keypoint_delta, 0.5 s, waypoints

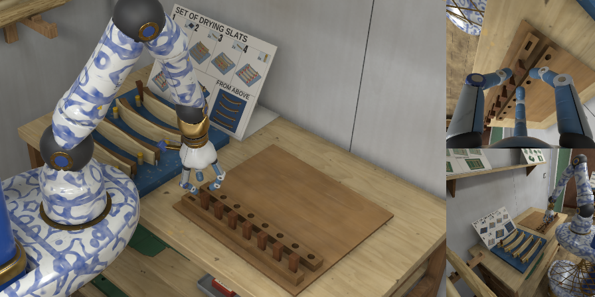R -35 1120 1336, 9 99 11, 71 -14 69, 35, tips 0 -25 146, 22 13 147, -23 13 146. Base. Camera 1240, 1 60 80, 100 -2 0

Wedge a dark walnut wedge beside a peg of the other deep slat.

R500541499500501494506500501t500500500i501500500m500500500 B500500500
